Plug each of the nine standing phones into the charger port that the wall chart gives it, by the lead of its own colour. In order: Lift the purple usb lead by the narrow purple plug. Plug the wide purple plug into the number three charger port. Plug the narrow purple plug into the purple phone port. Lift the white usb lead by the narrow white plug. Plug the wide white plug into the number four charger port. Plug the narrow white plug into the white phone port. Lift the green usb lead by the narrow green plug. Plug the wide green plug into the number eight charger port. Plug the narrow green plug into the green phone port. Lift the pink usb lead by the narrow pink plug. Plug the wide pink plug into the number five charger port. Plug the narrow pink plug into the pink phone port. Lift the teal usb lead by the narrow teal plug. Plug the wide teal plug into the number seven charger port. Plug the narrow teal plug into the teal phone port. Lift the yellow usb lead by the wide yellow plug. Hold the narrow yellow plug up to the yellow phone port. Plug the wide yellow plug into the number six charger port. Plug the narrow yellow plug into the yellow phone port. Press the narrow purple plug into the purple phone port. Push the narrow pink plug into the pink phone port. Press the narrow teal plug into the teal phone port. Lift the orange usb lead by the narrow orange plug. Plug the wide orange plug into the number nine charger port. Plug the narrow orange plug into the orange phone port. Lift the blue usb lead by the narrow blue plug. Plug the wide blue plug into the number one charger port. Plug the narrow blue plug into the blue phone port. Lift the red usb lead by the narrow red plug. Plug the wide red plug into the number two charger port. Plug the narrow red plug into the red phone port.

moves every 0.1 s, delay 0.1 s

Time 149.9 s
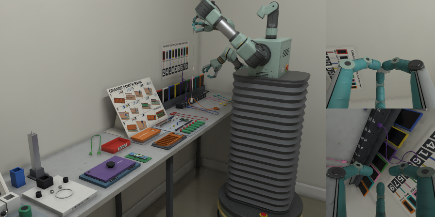C517 R579609836439569540443427538036t500474633i523513633m477513633e663611837 L547515778417494555477413456009t500512633i511498631m487492633e555495694

L501500497
hold
hold
hold
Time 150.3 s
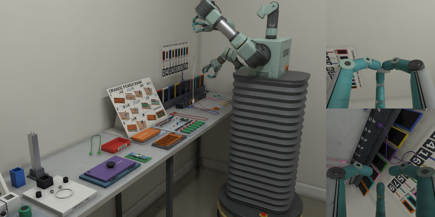C517 R579609836439569540443427538036t500474633i523513633m477513633e663611837 L547516777417494555477413456009t500512633i511498631m487492633e555495694

hold
hold
hold
hold
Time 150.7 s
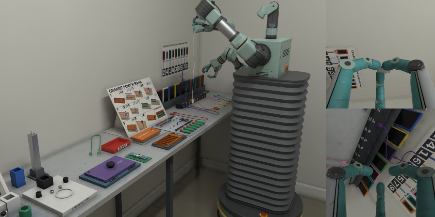C517 R579609836439569540443427538036t500474633i523513633m477513633e663611837 L547516777417494555477413456009t500512633i511498631m487492633e555495694

hold
hold
hold
hold
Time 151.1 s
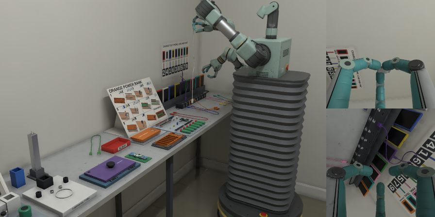C517 R579609836439569540443427538036t500474633i523513633m477513633e663611837 L547516777417494555477413456009t500512633i511498631m487492633e555495694

hold
hold
hold
hold
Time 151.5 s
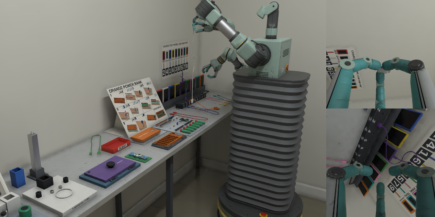C517 R579609836439569540443427538036t500474633i523513633m477513633e663611837 L547516777417494555477413456009t500512633i511498631m487492633e555495694

hold
hold
L498496491499513498500
L497494483498526497500e454550435
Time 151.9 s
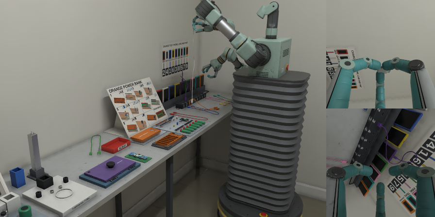C517 R579609836439569540443427538036t500474633i523513633m477513633e663611837 L547516777417494555477413456009t500512633i511498631m487492633e553496691

L494493473499534497500t500493495i490502494m513508492e444576412
R499498497501500500500 L495493468500536499500t500491494i488503492m515509490e455588411
L499495466502536501500t500490493i486504491m516510489e470592414
L505497465504536503500e486590420
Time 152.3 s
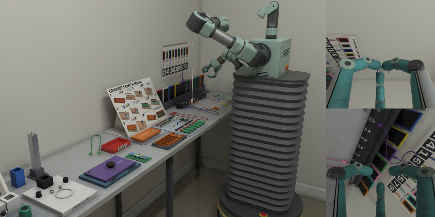C517 R578609836439569540443427538036t500474633i523513633m477513633e664612837 L545515770443499582458414470009t500512633i510498631m488491633e537523662

L508498471504529504500e497569437
R502498500 L507498482m516511489e501540463
L505498493502507502500e501516484
Lt500492494i488502492m514510490
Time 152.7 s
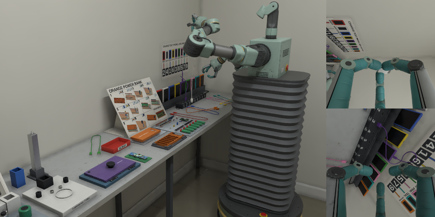C517 R578609836439568541443427537036t500474633i523513633m477513633e664612837 L547514762470494595454414480008t500511633i510499631m488491633e536539646

Lt500493495i490501494m512509492
hold
hold
L501498499
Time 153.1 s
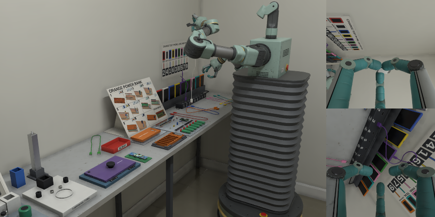C517 R578609836439568540443427537036t500474633i523513633m477513633e663612837 L548515762471494596454414480008t500511633i510499632m487491633e536540646

L502498500
L502498501
hold
hold
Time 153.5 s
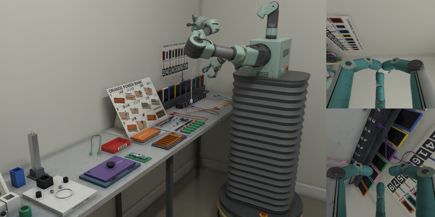C517 R578609836439568540443427537036t500474633i523513633m477513633e663612837 L548514762471494596454414480008t500511633i510499632m487491633e536539646

hold
hold
hold
hold
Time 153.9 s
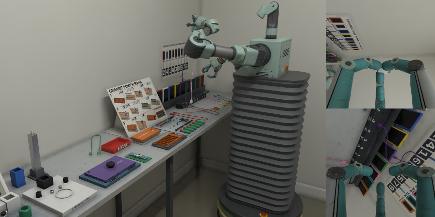C517 R578609836439568540443427537036t500474633i523513633m477513633e663612837 L548514762471494596454414480008t500511633i510499632m487491633e536539646

hold
hold
hold
hold
